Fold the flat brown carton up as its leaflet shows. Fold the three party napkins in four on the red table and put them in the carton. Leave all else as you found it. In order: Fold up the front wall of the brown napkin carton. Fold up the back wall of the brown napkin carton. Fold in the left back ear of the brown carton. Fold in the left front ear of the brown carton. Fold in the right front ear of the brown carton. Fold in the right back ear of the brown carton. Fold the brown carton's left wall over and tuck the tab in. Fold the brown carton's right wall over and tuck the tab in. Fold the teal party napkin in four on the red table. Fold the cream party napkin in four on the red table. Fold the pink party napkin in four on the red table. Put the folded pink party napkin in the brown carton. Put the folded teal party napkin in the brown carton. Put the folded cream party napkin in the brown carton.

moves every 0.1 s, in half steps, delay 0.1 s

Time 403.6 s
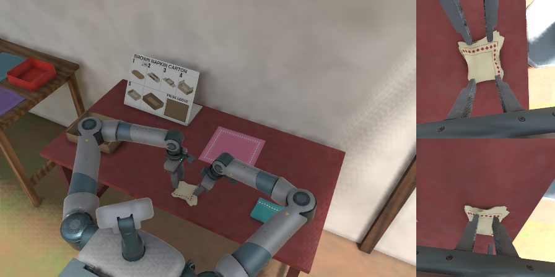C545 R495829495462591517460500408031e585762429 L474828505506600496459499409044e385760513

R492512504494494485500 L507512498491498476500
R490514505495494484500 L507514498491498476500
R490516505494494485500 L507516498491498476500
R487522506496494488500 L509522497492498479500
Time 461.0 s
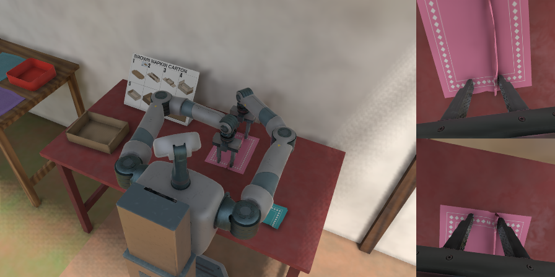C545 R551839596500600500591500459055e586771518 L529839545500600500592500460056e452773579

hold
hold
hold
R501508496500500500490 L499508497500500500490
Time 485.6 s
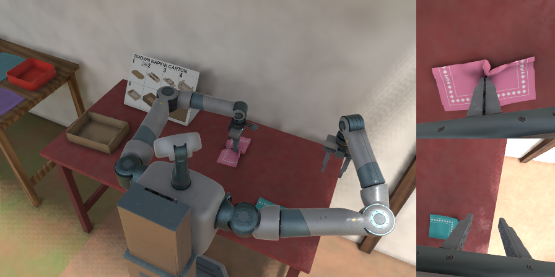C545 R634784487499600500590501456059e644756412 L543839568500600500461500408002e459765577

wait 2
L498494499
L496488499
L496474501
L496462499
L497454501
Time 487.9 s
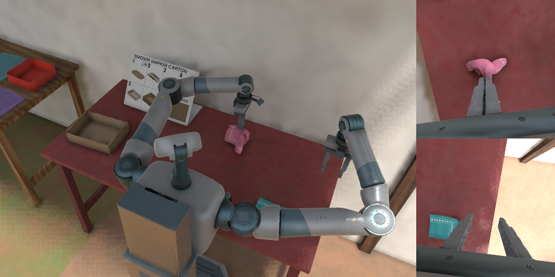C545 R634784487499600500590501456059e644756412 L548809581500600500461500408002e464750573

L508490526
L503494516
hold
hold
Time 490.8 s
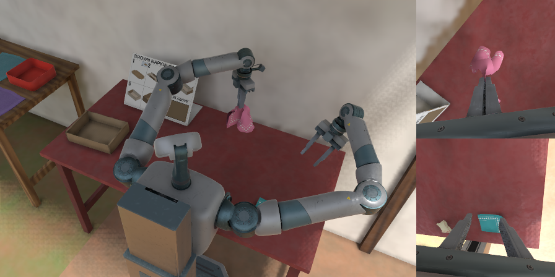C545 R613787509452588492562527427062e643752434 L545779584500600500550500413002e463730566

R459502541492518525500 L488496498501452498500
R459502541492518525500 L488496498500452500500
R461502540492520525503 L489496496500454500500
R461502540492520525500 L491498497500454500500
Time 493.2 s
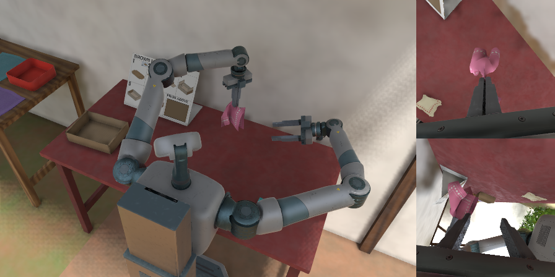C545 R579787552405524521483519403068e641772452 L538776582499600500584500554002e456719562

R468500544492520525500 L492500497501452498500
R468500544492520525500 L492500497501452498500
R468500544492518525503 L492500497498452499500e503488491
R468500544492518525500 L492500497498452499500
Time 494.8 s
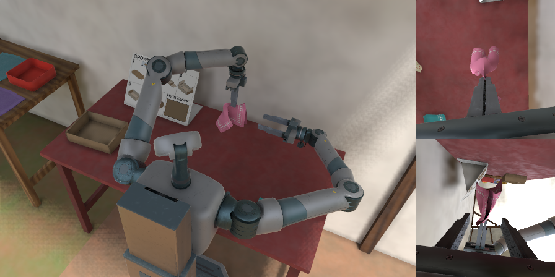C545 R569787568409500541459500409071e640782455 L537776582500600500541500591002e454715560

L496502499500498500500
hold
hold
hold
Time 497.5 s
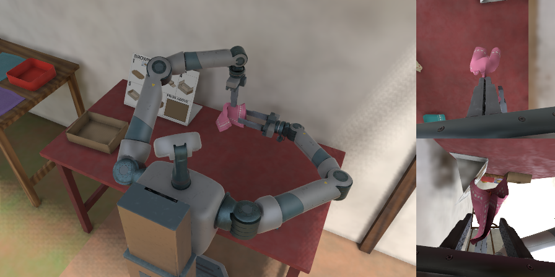C545 R546788578409500541459499409053e634783469 L537776582500600500540500592002e454715560

hold
hold
R499502497500500500486
hold
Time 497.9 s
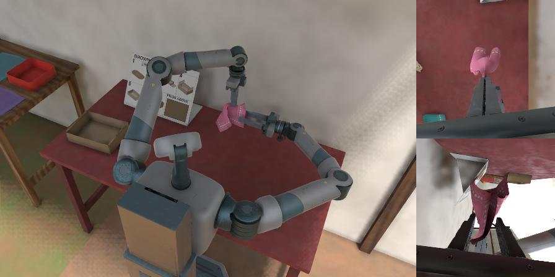C545 R546788578409500541459500409033e634783469 L537776582500600500540500592002e454715560

R497502497500500500488
R496500499
R496500499500500500490
R498500499500500500490
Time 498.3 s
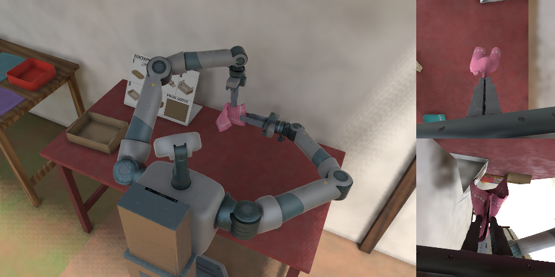C545 R546788578409500541459500409010e634783469 L537776582500600500540500592002e454715560

hold
hold
R498500499500500500495
R496502499500500500495
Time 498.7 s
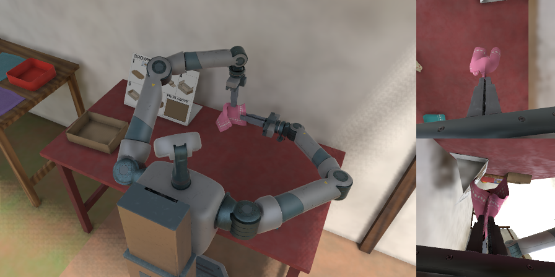C545 R546788578409500541459500409007e634783469 L537776582500600500540500592002e454715560

hold
hold
hold
R498500499
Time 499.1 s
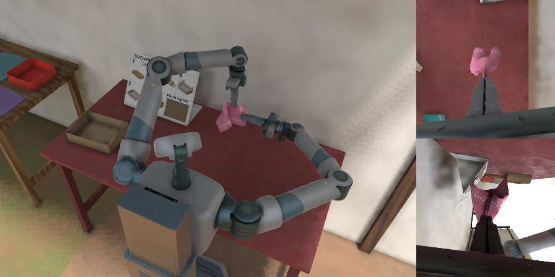C545 R546788578409500541459500409002e634783469 L537776582500600500540500592002e454715560

hold
hold
hold
hold
hold
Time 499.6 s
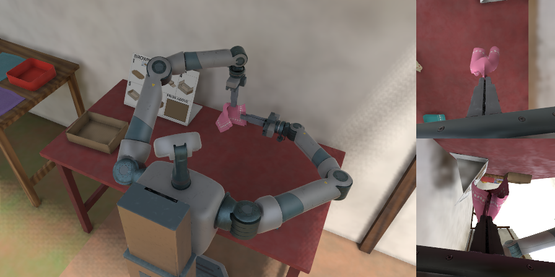C545 R546788578409500541459500409002e634783470 L537776582500600500540500592002e454715560

hold
hold
hold
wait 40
R497500497496500492500 L494504500496500492500
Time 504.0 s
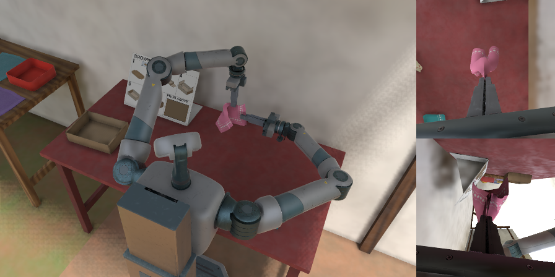C545 R546788578409500541459500409002e634783470 L537776582500600500540500592002e454715560

R497500497492500485500 L491506501493500483500
R496500499490500473500 L486510504490500473500
R496502501486500466500 L484514505486500466500
R496500499483500461500 L484518505483500461500
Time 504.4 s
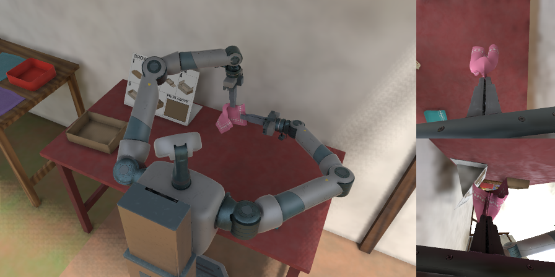C545 R546788578409512540459500409002e634774470 L535777583511599496541500591002e445718564

R496500499480500458500 L484522505480500458500e400554541
R499500497479500455500 L484524505479500455500
R499502497480500453500 L484524503480500453500
R501502498480500453500 L487526502480500453500
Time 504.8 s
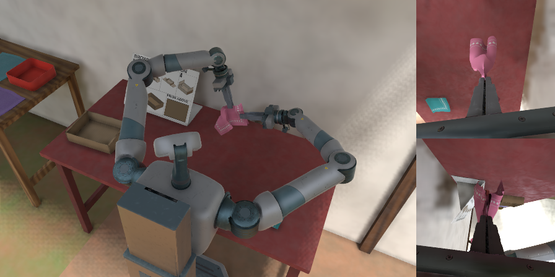C545 R546788578415537538459499409002e631754472 L533781584535593485541500591002e428728570

R498502499480500453500e444374530 L489526503480500453500
R501500498480500453500 L491526501479500455500
R501500498480500453500 L493526502479500455500
R501500498480500453500 L496526501479500455500
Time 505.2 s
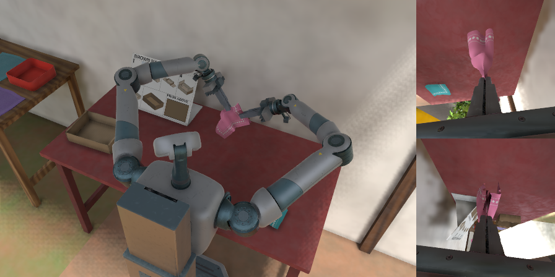C545 R546788578428562532459499409002e622735476 L532785584556579475541500591002e413742575

R501500498480500453500 L496526499480500453500
R501500498481500456500 L498526499481498456500
R501500498482500458500e412420536 L498526499482498458500e453592501
R501500498485500463500 L501522498484498465500
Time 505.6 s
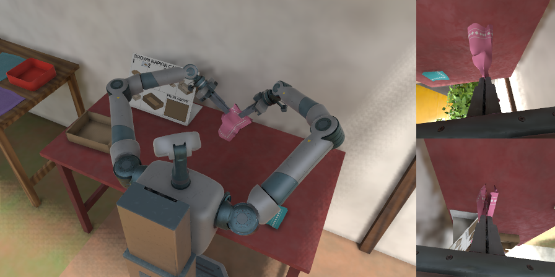C545 R546788578446580524459499409002e609720482 L531789584574559467541500591002e402758576

R501500498489500471500 L503518497489500471500
R501500496494500481500 L503510497494500481500
R501502496497500491500 L503506499497500491500
hold
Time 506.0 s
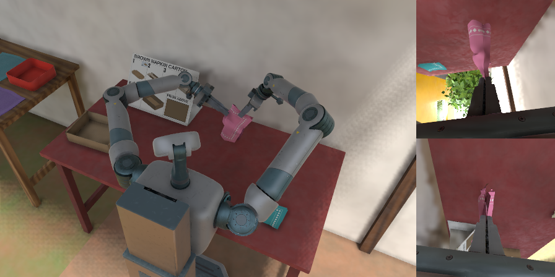C545 R546788578457588519459500409002e601713485 L532791584581547465541499591002e399767576

R503502497
hold
hold
hold
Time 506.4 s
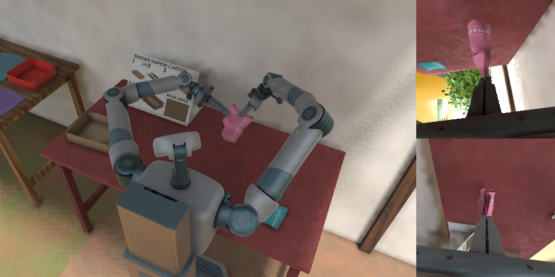C545 R546788578457588519459500409002e600713485 L532791584581547464540500591002e399767576

L501500496
R504502495 L504500495
hold
hold
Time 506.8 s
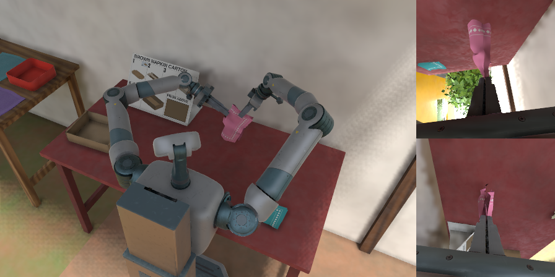C545 R546788578457588519459500409002e601713485 L532791584581547464540500591002e399767576

hold
hold
L501500496500500500516
hold
hold
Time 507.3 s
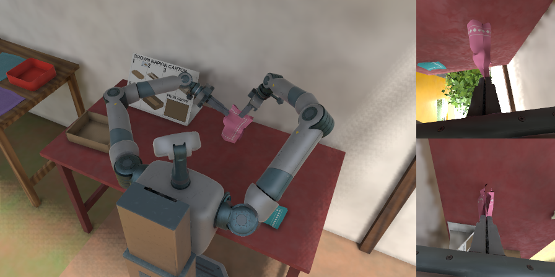C545 R546788578457588519459500409002e601713485 L532791584581547464541500591018e399767576

hold
hold
L499500497
L496500499
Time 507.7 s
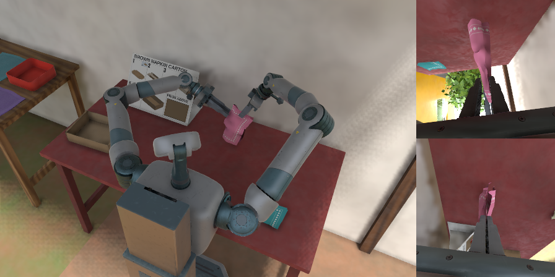C545 R546788578457588519459500409002e601713485 L532791584581547464541500591018e399767576

L493496502
L488494504
R503500497499500496500 L482488509
R506498494497500491500 L475486511
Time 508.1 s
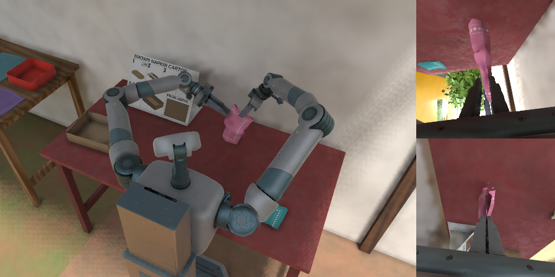C545 R546788578457588519459500409002e601713485 L531791585581547464540500591018e398767576

R508496488492500485500 L471482511
R510494482490500480500e473486512 L471484511500500500503
R510494476489500475500e469484511 L474484508
R511494472488500473500 L477488507
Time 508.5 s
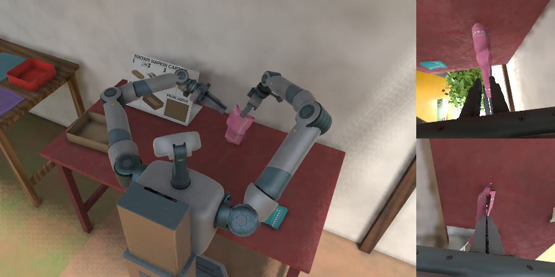C545 R548787576465592515459500409002e597710486 L526788587581547464540500591021e395766574

R513496466488500473500 L478490503501500503500
R512494464489500475500e467476504 L478492501
R511494460490500478500e478478497 L480494498504500508500
R508496456493500483500e487480489 L481498494503500509504
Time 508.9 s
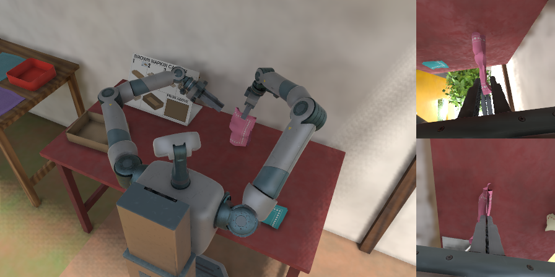C545 R549786572477597510459500409002e592707486 L523786588581548465540500591021e393766574

R504496451494500487500e497484484 L480500489505500510500
R502496444495500490500e511490478 L478500484505500510500
R498496436495500490500e515488473 L477498482505500510500
R496496429495500490500 L477500480504500512504
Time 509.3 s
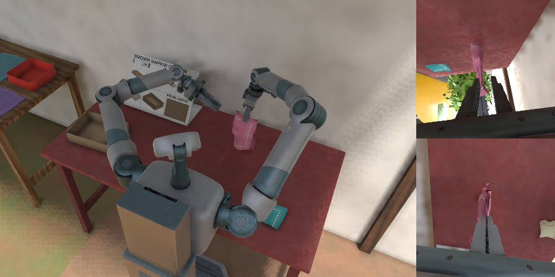C545 R550785565485599506459500409002e592703483 L520786587578552466540500591025e391763573

R494496422495500490500 L476500477506500513500
R490496415495500490500 L475502473506500513500
R488496408497500491500 L478502476505500510500
R488498401495500490500e496462448 L484502478504500508500e494480494
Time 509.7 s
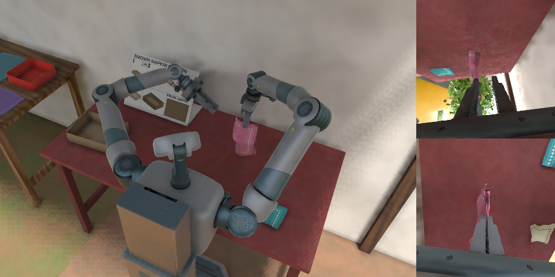C545 R549784552492600503459500409002e593698474 L515786584574559468540499592029e388759571

R486498396495500490500e493462445 L490502484
R485500392494500492500e491462444
R486500403494500492500e503476453 L497502495499500502500
R489500418e515492467
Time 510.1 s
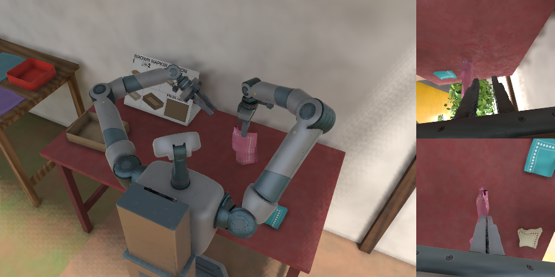C545 R546784535497600501459500409002e592691465 L513786581573561469540499592029e387757570

R493500445e520506485
hold
R500502487498500499500
hold
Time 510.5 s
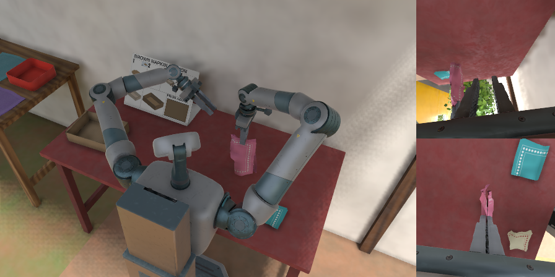C545 R545784527499600500459500409002e595692462 L513786581572561468540500592029e387757570

hold
hold
hold
hold
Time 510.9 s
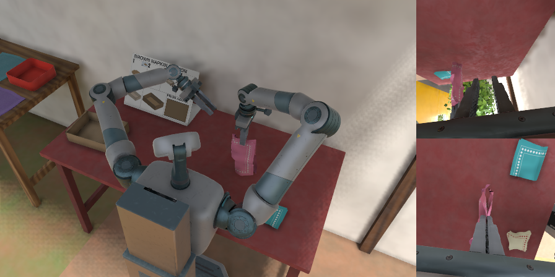C545 R545784527500600499459499409002e595692462 L513786581572561468540500592029e387757570

hold
hold
hold
hold
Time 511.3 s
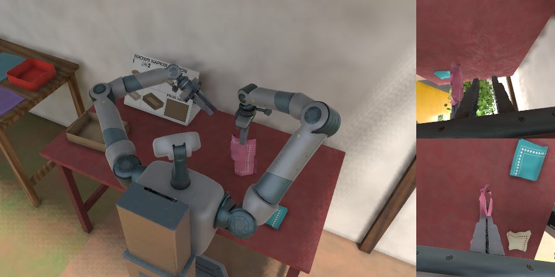C545 R545784527500600499459499409002e595692462 L513786581572561468540500592029e387757570

hold
hold
hold
hold
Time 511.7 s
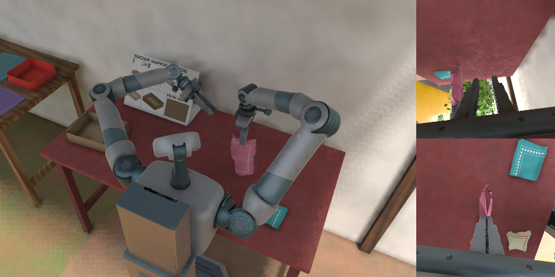C545 R545784527500600499459499409002e595692462 L513786582572561468540500592029e387757570

hold
hold
hold
hold
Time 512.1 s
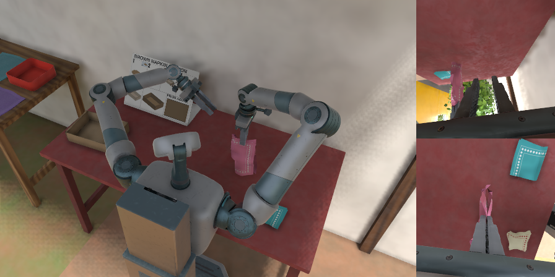C545 R545784527500600499459499409002e595692462 L513786582572561468540500592029e387757570

hold
hold
hold
hold
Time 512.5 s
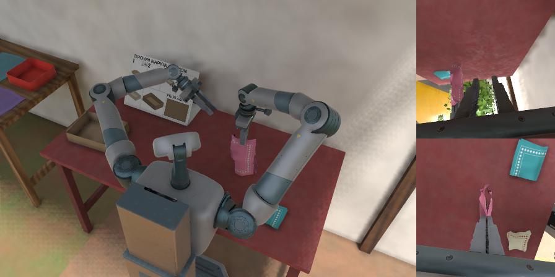C545 R545784527500600499459499409002e595692462 L513786582572561468540500592029e387757570

hold
R505512504
R508522513496500501500
R513536525492500504500
R517544533490500505500
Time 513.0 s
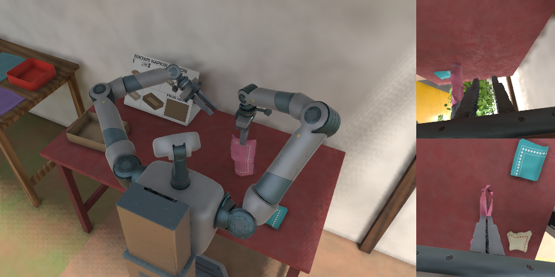C545 R546786528499600498459498409002e595694465 L513786581572561468540500592029e387757570

R520548540490500505500
R522546543490500505500
R523544545491500503500
R523544545491500503500
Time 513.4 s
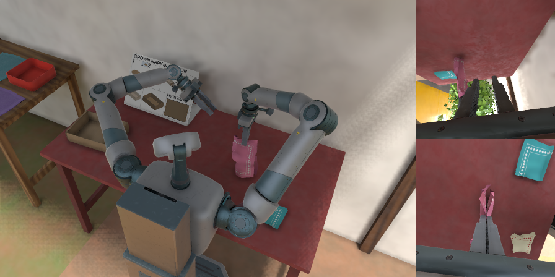C545 R549793535496600492459491409002e597701474 L513786582572561468540500592029e387757570

R523544545492500504500e499542552
R523544545492500504500e498542552
R523544545494500504500e498544550
R522544547495500503500e498546550
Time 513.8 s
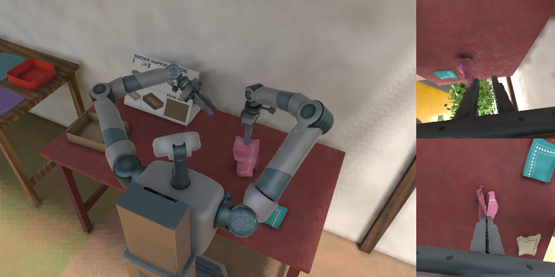C545 R552800543494599487459485410002e597708483 L513786582572561468540500592029e387757570

R522546547495500503500e496548549
R522546547495500503500e494548549
R523546545495500503500
R523544545495500503500
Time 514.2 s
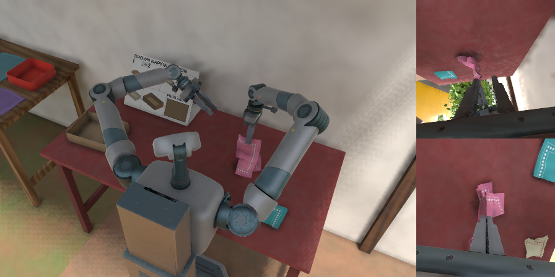C545 R556807551492598483460481410002e597715490 L513786582572561468540500592029e387757570

R524544548
R524542548497500501500e496560545
R523542550e501566542
R525540551e499566542
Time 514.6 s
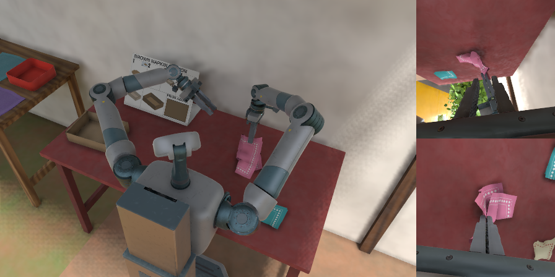C545 R559813558491598481460479411002e596722496 L513786582572561468540500592029e387757570

R525540552
R527538553
R525538552
R527536553503500499500
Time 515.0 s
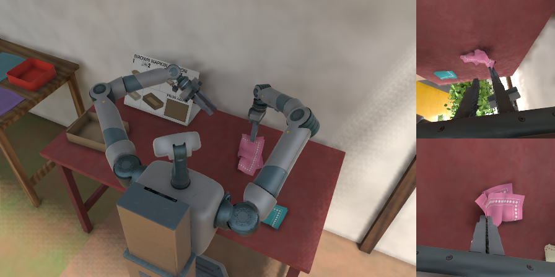C545 R564820568491598480460478411002e595734503 L513786582572561468540500592029e387757570

R526536555505500497500
R526534555507500498500
R522528547
R518522535505500497500
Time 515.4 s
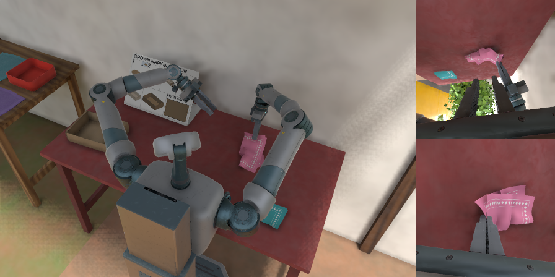C545 R568826578492598482460480411002e592741509 L513786582572561468540500592029e387757570

R511514518
hold
R504502501
hold
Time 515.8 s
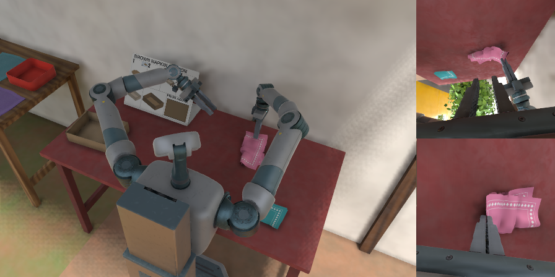C545 R569828581493598483460482410002e590743510 L513786582572561468540500592029e387757570

R501500498
hold
L503502492504502501500
L504506482508508501500
L506510468515514501496
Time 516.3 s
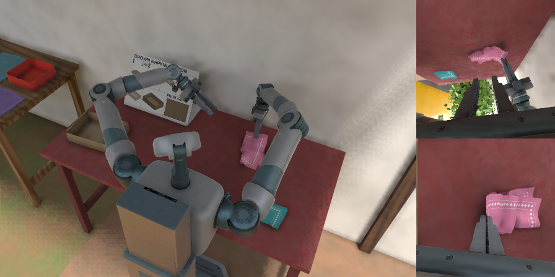C545 R569828581493598484460482410002e590743510 L513786581572562468541499591029e387757570

L508516456521518501500
L511520447525522500500
L514524446529524501500
L516526444529526501495
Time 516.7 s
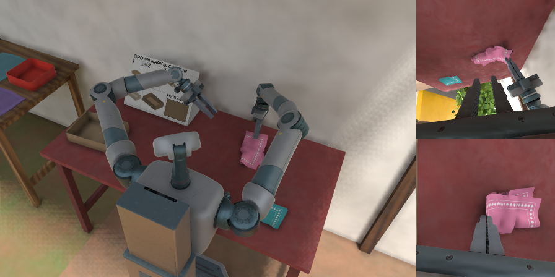C545 R569828581493598484460482410002e590743510 L515789575569565468550489586025e388756570

L520526446529526501500
L523526449529526501500
L525528451530526499500
L528528454529526501495
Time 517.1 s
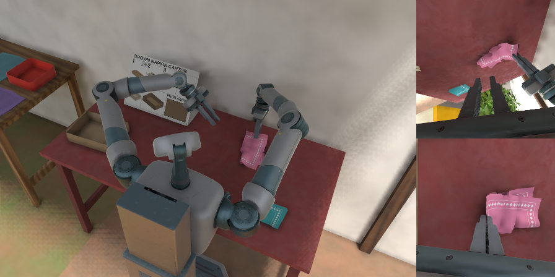C545 R569828581493598484460482410002e590743510 L518793567564571470562476575020e392755572

L531530458529526501500e542482512
L534530461527526501500
L537530464527526501500
L540530467525528500496
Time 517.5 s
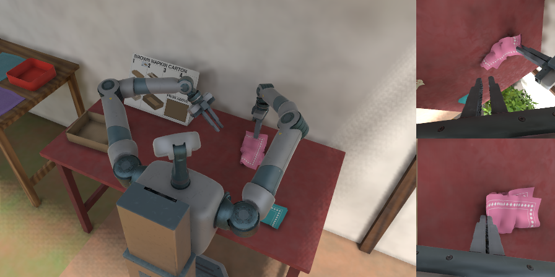C545 R569828581493598484460482410002e590743510 L522797561560575473571466562015e397753573

L542530468525530500500
L544532468523530499500
L546532469523530499500
L547532467523530501500
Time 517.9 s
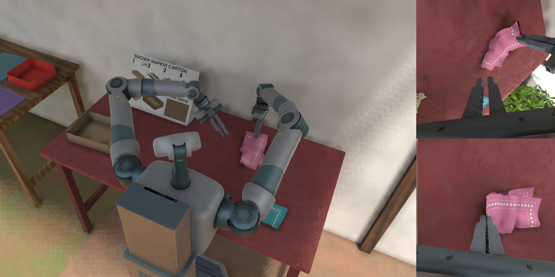C545 R569828581493598484460482410002e590743510 L529802555555579474580458542011e409752576

L547532467525530502500
L549534468525530500496
L549536466523530499500
L551538466523530499495e576498506
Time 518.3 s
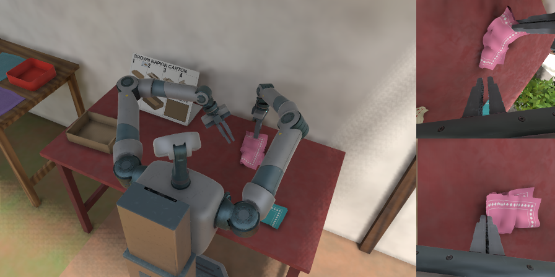C545 R570828581493598484460482410002e590743510 L537807550550583476586454522004e420752578

L551540466523530499500e579496503
L553542467523530499500
L553544467523530499500
L554550470523530501500
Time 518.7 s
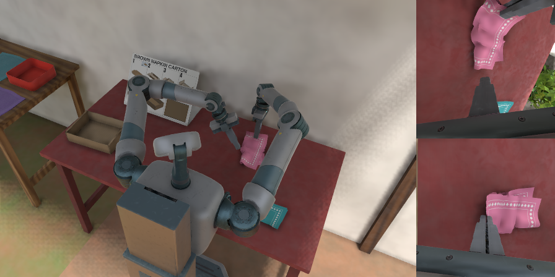C545 R570828581493598484460482410002e590743510 L546814545547586478588452501000e433752578

L556554470523532501500
L560562471521532501500
L565570475519532500500
L563572481517528499500
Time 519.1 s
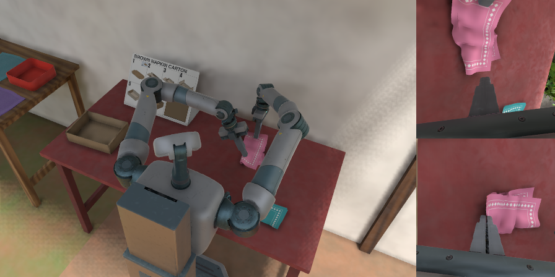C545 R570828581493598484460482410002e590743510 L555823541542589481586454479000e447755578

L554562484515524499500e571528490
L537544489511516499500e549516491
L520524492
L508512496503504499500
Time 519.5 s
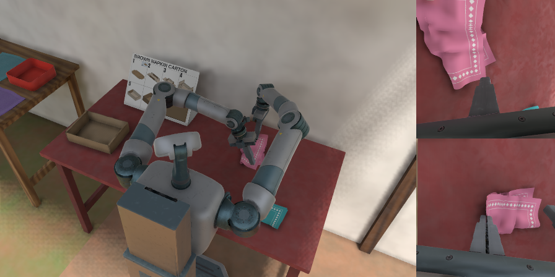C545 R570828581493598484460482410002e590743510 L563832539540590482583456465000e457759576

hold
hold
hold
L501506498
